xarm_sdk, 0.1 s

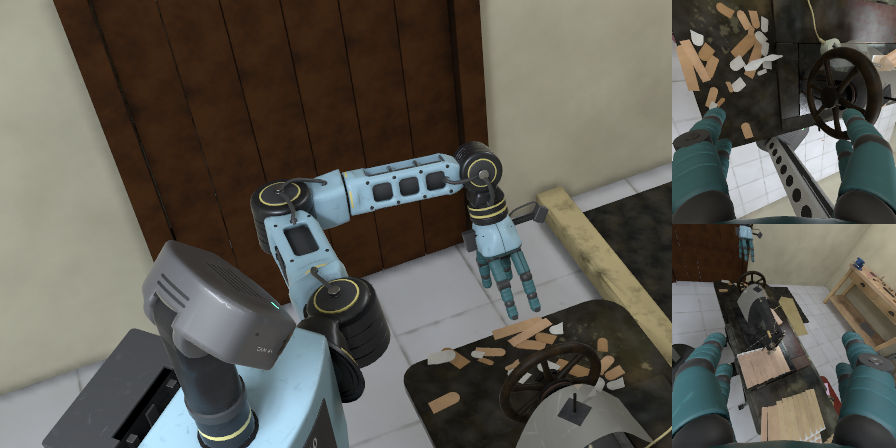R 512 -67 1261, -8 87 -49, 88 30 37, 112, tips 19 -66 131, 19 66 131, -19 66 131, -19 -66 131. L 162 570 1001, 29 -25 -92, 60 -70 38, 112, tips 19 66 131, 19 -66 131, -19 -66 131, -19 66 131. Camera 580 -482 2226, -42 61 -67, 88 44 -15
right.set_servo_cartesian([511.5, -66.7, 1261.4, 143.3, -51.9, 139.0])
right.set_gripper_position(850)
right.move_thumb(18.6, -65.8, 131.2)
right.move_index(18.6, 65.7, 131.2)
right.move_middle(-18.6, 65.7, 131.2)
right.move_ring(-18.6, -65.7, 131.2)
left.set_servo_cartesian([161.6, 570.2, 1000.8, 157.6, -3.2, 42.1])
left.set_gripper_position(850)
left.move_thumb(18.6, 66.1, 131.1)
left.move_index(18.6, -66.1, 131.0)
left.move_middle(-18.6, -66.1, 131.0)
left.move_ring(-18.6, 66.1, 131.0)

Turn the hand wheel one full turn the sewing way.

right.set_servo_cartesian([512.0, -66.7, 1261.2, 143.2, -51.9, 139.1])
left.set_servo_cartesian([151.4, 577.1, 982.9, 158.8, 1.0, 44.6])
